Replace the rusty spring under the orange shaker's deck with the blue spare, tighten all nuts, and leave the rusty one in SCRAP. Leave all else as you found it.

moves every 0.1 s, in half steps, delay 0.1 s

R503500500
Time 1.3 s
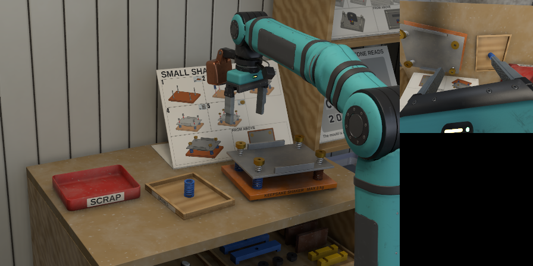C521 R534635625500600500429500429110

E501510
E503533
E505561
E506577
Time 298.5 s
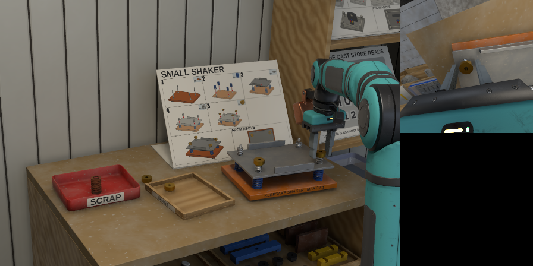C521 R590667643500600500415500448041

R503500500500362500500
R503502500500362500500
R504500500500368500500
R504502499500404502500
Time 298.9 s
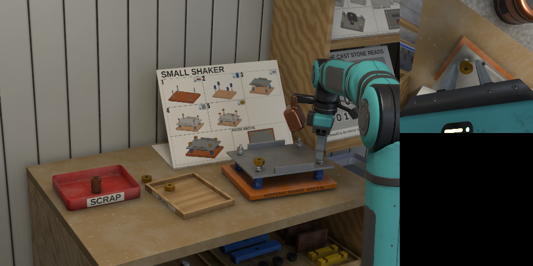C521 R590667643500600500479500402041

R502500500500452502460
R502500500500524500500
R502500500500584500500
R502502500500624500500
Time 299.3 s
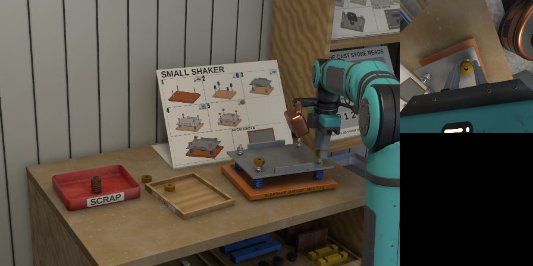C521 R590667643500600500517500401029

R502502500500640500500
R504502499500642500500
R503502501500642500500
R503502501500640500500
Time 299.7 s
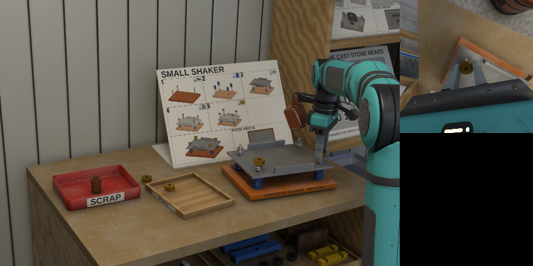C521 R590667643500600500444500417028

R503502500500640500500
R503502499500642500500
R503502499500642500500
R502502500500642500500
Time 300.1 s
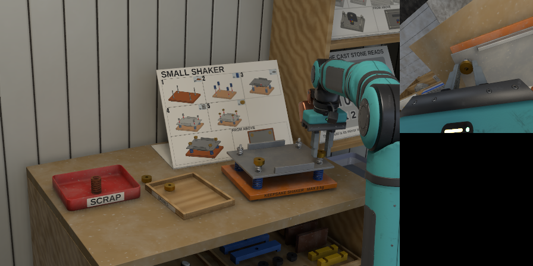C521 R590667643500600500401500485028

R502502500500642500500
R502502501500642500500
R503502501500640500500
R503502500500630500500
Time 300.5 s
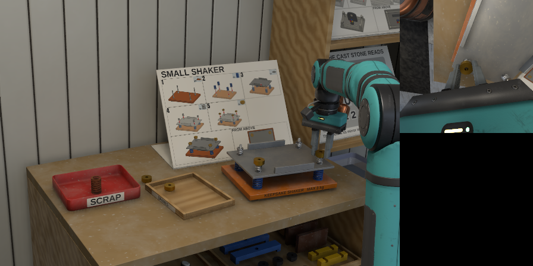C521 R590667643500600500423500563027

R503502500500616500500
R503502499500606500500
R502502501500604500500
R502502500500604500500
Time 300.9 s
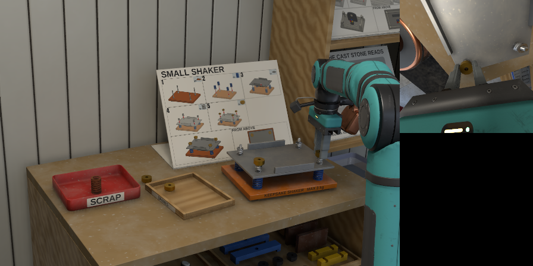C521 R590667643500600500482500598027

R504502500500602500500
R504502500500574500500
R504500499500544500500
hold
